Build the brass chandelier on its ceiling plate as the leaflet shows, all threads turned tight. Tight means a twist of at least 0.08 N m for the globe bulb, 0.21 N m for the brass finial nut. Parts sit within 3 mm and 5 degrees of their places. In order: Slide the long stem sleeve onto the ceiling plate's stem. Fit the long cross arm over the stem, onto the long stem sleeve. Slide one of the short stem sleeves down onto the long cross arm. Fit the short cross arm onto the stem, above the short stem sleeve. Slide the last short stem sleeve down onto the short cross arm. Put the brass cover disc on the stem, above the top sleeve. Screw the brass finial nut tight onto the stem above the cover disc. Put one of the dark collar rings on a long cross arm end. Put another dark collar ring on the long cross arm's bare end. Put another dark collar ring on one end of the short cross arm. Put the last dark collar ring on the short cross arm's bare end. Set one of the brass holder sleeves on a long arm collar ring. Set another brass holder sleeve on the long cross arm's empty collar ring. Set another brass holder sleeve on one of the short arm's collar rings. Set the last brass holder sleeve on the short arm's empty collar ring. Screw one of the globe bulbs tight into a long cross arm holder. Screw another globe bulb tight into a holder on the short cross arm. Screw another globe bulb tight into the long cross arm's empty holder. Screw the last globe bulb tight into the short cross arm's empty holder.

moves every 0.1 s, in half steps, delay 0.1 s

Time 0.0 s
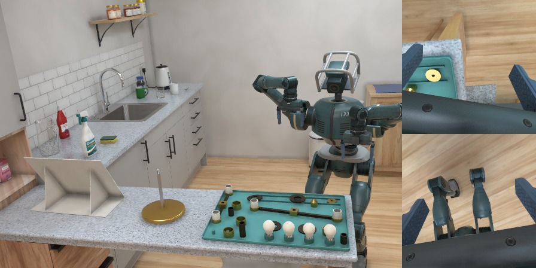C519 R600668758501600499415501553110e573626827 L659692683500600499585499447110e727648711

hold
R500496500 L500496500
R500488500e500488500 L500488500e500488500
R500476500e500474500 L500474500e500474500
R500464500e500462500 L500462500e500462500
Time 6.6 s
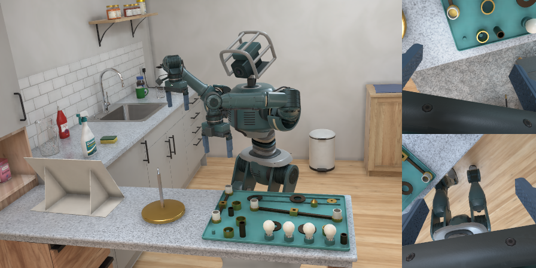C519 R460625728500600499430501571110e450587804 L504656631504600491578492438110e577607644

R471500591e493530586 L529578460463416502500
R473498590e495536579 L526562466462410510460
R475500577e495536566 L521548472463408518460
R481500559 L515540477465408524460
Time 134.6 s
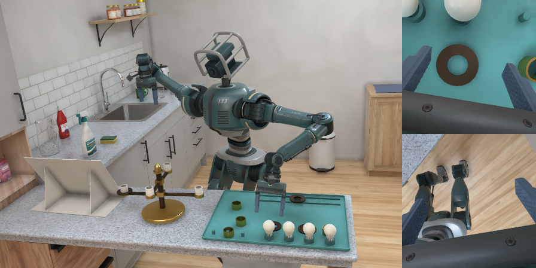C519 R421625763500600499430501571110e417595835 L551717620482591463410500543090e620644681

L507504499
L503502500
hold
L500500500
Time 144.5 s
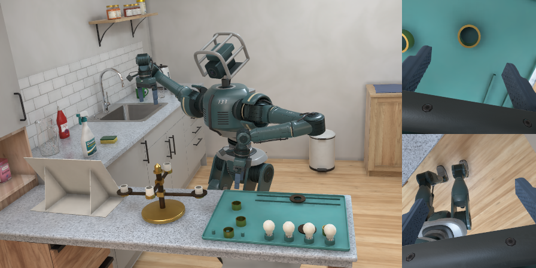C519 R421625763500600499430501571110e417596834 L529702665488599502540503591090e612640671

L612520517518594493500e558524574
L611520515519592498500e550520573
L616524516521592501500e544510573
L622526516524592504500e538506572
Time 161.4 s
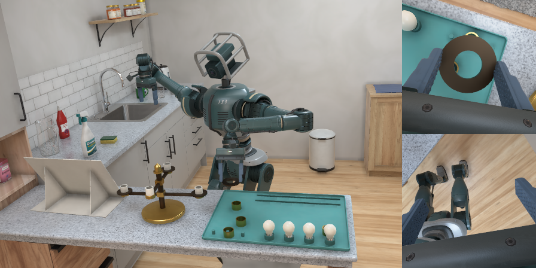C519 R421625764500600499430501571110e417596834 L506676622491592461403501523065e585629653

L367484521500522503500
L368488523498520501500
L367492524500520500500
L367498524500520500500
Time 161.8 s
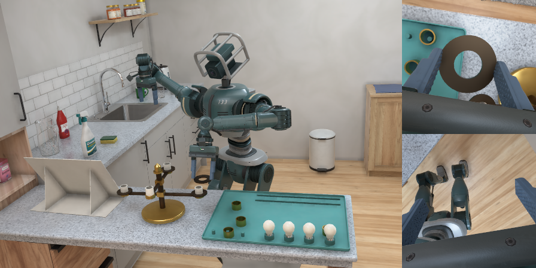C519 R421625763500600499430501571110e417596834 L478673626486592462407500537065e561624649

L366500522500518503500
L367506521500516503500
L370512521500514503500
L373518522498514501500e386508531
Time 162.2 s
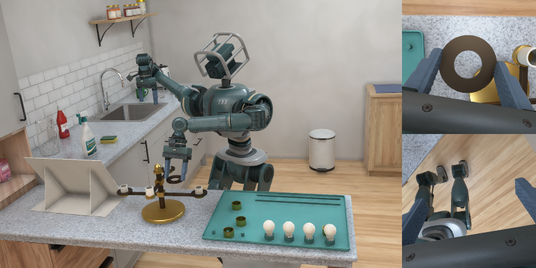C519 R421625763500600499430501571110e417596834 L450674631481592465412500548065e536624651

L383520518498512501500e390508539
L411518514498508501500
L442514509
L470506501498502501500
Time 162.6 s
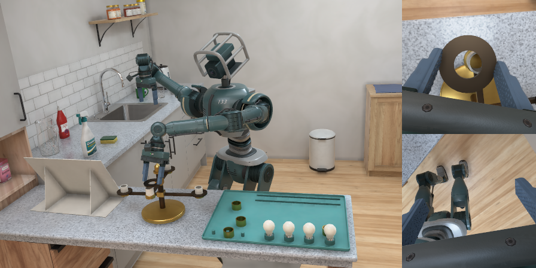C519 R420625764500600499430501571110e417596834 L431678634479591466415500553065e517626659

L489502499
hold
hold
hold
L499500498
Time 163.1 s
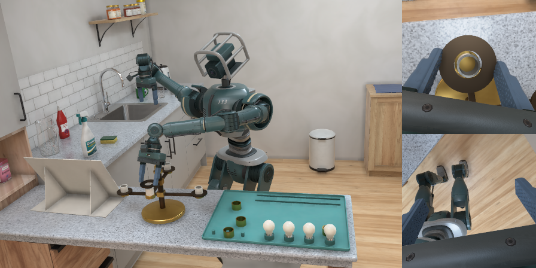C519 R421625763500600499430501571110e417596834 L429679634478591465415500553065e516627659

hold
hold
hold
L501500502
L501504502
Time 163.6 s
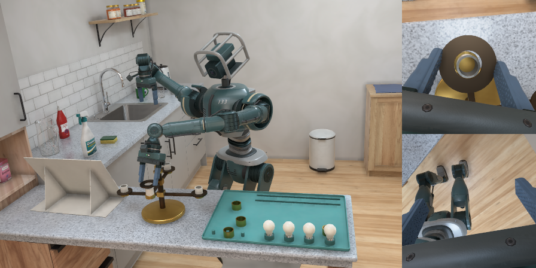C519 R421625763500600499430501571110e417596834 L429679634478591466415500553065e516627659

L501508504
L499510506
L499510506
L501510504
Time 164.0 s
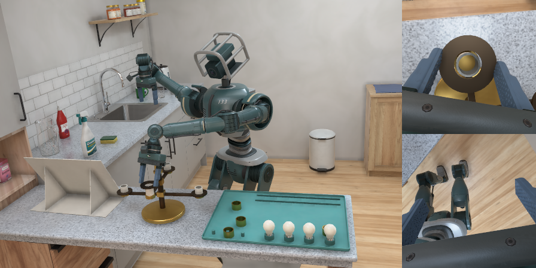C519 R421625763500600499430501571110e417596834 L429680635478591466415500553065e516627659

L500510503
L500510503
L498508501
L500508500
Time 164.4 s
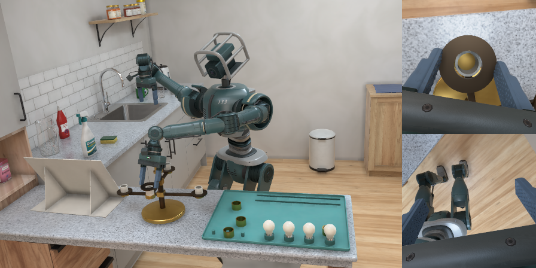C519 R421625763500600499430501571110e417596834 L429683636478591466415500553065e516628659

L502506499
L500508500
L500510500
L500512500
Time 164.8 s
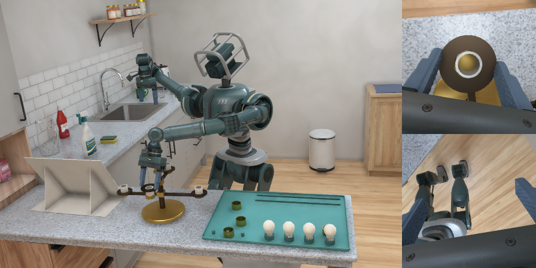C519 R421625763500600499430501571110e417596834 L429684636478591465415500553065e516629659

L500510500
L500510500
L500512500
L500512500
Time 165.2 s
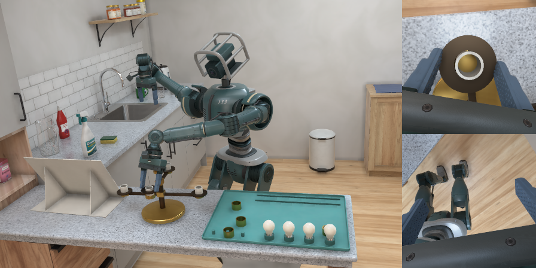C519 R421625763500600499430501571110e417596834 L429687636478591466415500553065e516630659

L500510500
L500510500
L500512500
L500512500
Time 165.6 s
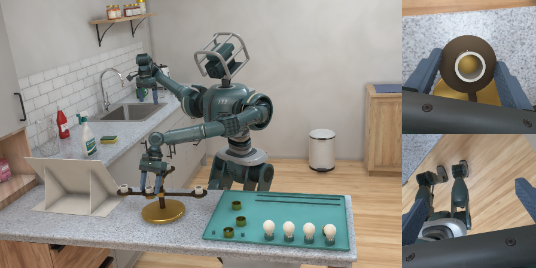C519 R421625763500600499430501571110e417596834 L429689636478591466415500553065e515631659

L500510500
L501506502
L500500500
hold
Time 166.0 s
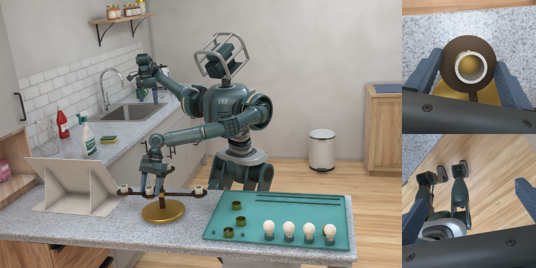C519 R421625764500600499430501571110e417596834 L429690636478591465416500553065e516632659

hold
hold
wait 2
L500500500500500500520
hold
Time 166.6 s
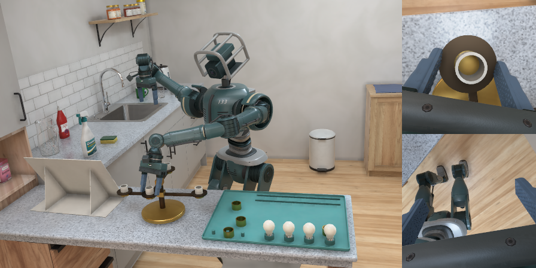C519 R421625763500600499430501571110e417596834 L429690636478591465415500553070e515632659

hold
hold
hold
L505484506501502502500
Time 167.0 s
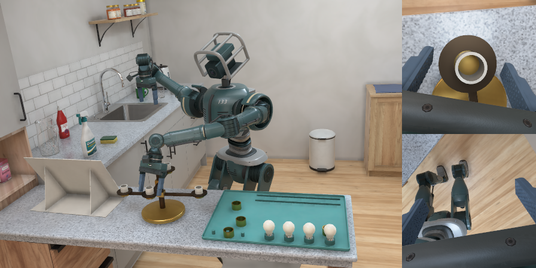C519 R421625763500600499430501571110e417596834 L429690636478591465415500553085e515632659

L511458514503504500500
L539446519502514499500
L576452526504526499476
L608476530507538499500
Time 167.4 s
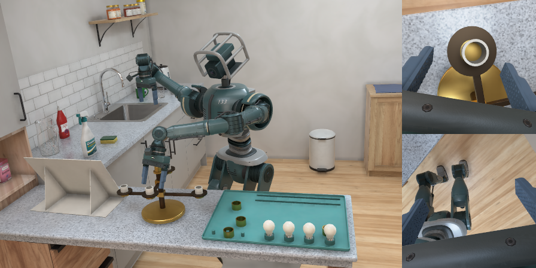C519 R420625764501600499430501571110e417596834 L437681640475592469421499562085e526627654

L622500535509548498500
L625522539508556501500
L623534539508562504500
L623542539506566508500e651530501
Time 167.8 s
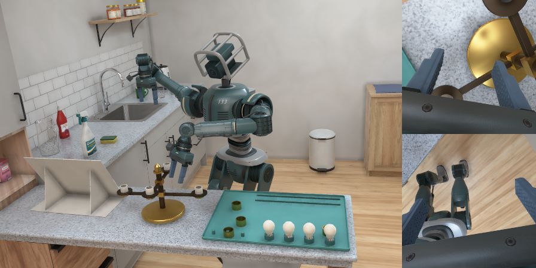C519 R421625764501600499430501571110e417596834 L463684648465593486451495587061e556630648

L620548539505566512500
L617552538503566516500
L614558538501564517500
L611562538498562520500
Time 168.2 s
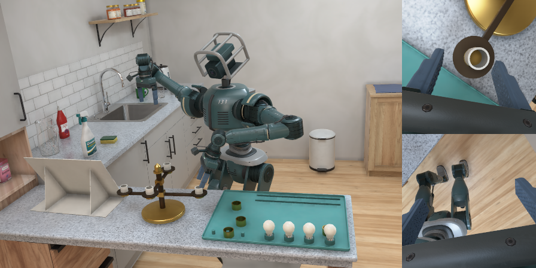C519 R421625763501600499430501571110e417596834 L487694656454589506497491600061e587638654

L610566536497556521500
L605570533495550522500
L597574529497542521500
L576566523496532517500
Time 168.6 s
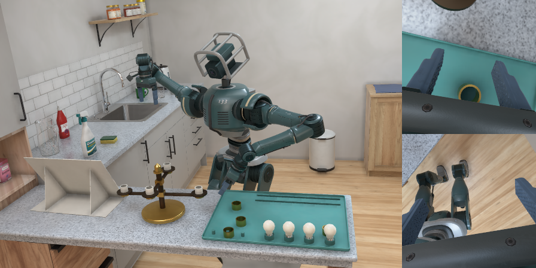C519 R421625764500600499430501571110e417596834 L509709663446581522533496594061e608640667

L551550515496520511500
L528530508498512504500
L513514503500506503500
L506506501
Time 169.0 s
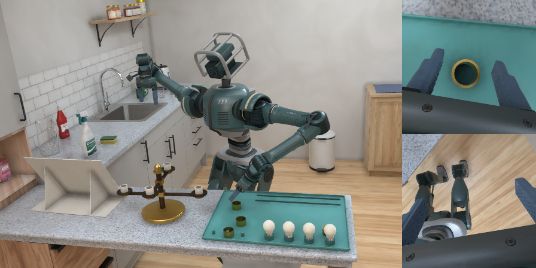C519 R421625763500600499430501571110e417596834 L516716665444579527543500590061e611639670

hold
hold
L500504500
L503522500499500498500
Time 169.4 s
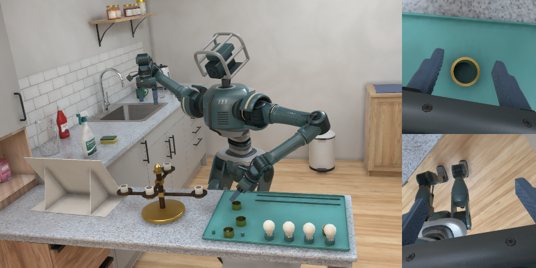C519 R421625763500600499430501571110e417596834 L517717665444578527543500590061e611639670

L506542498
L504550499499498498500
L503546500
L501534502
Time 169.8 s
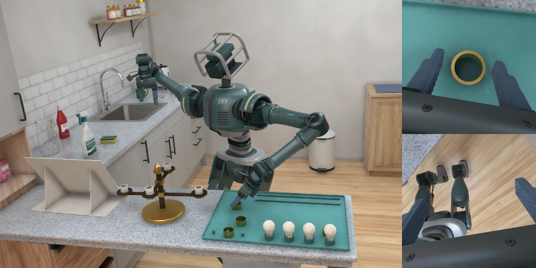C519 R421625763500600499430501571110e417596834 L518726665445579526542500591061e608641667

L500520500
L499510498
hold
L500500500
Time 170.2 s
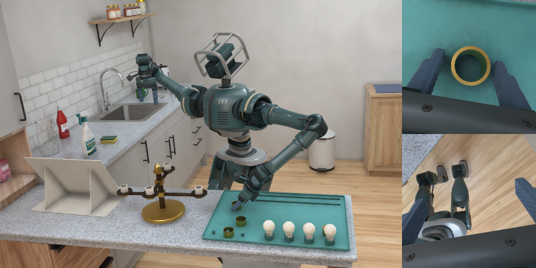C519 R421625763500600499430501571110e417596834 L518729665445579526542500591061e607641666

L500498500500500500470
hold
L500500500
hold
